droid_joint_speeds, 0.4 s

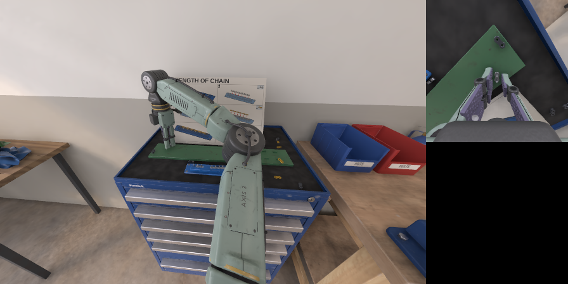R joints 17 108 -75 72 104 -109 -74, 759 205 32, 0 0 -100, 72 69 0, 18. Torso joints 570. Base. Head 1 32. Camera 245 2 361, 84 2 -54, 2 -100 0

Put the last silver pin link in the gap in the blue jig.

[0.00, 0.00, 0.00, 0.00, 0.00, 0.00, 0.00, 1.00, 0.000, 0.000, 0.000, 0.000, 0.00, 0.00]
